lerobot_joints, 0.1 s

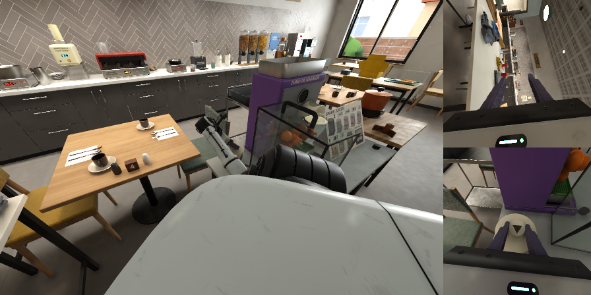R joints 12 36 35 81 -25 -102 -99, 246 -763 139, -37 -61 -70, -77 63 -13, 43. L joints -8 13 60 124 84 -63 46, 431 483 343, 99 -11 1, -1 2 100, 61. Torso joints 398. Base. Head -72 36. Camera 97 -84 622, 25 -77 -59, -95 -31 0
{"right_j1.pos": 12.1, "right_j2.pos": 35.6, "right_j3.pos": 35.0, "right_j4.pos": 81.5, "right_j5.pos": -24.9, "right_j6.pos": -102.1, "right_j7.pos": -98.5, "right_grip.pos": 34, "left_j1.pos": -8.4, "left_j2.pos": 12.7, "left_j3.pos": 59.7, "left_j4.pos": 123.9, "left_j5.pos": 84.1, "left_j6.pos": -62.7, "left_j7.pos": 45.7, "left_grip.pos": 48, "t1.pos": 397.6, "forward.pos": 0.0, "left.pos": 0.0, "turn_left.pos": 0.0, "pan.pos": -72.0, "tilt.pos": 36.0}

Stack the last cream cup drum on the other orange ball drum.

{"right_j1.pos": 10.3, "right_j2.pos": 30.8, "right_j3.pos": 34.5, "right_j4.pos": 90.1, "right_j5.pos": -26.6, "right_j6.pos": -96.0, "right_j7.pos": -90.4, "right_grip.pos": 24, "left_j1.pos": -8.4, "left_j2.pos": 12.7, "left_j3.pos": 59.8, "left_j4.pos": 123.7, "left_j5.pos": 84.2, "left_j6.pos": -62.8, "left_j7.pos": 45.6, "left_grip.pos": 48, "t1.pos": 397.8, "forward.pos": -0.2, "left.pos": 0.0, "turn_left.pos": 0.0, "pan.pos": -71.9, "tilt.pos": 36.0}
